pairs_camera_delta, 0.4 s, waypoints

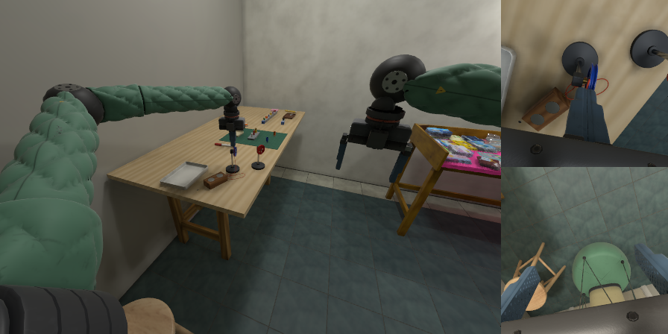R 288 8 482, 0 86 50, 86 25 -44, 110. L -82 -112 906, 0 86 50, 99 7 -13, 0. Camera 511, 0 -86 -50

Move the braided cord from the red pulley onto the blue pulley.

R: position x=+0 y=+0 z=+0 rotation rx=+0.1 ry=+0.0 rz=+0.0 | L: position x=+9 y=-16 z=+47 rotation rx=+0.1 ry=+0.0 rz=+0.0
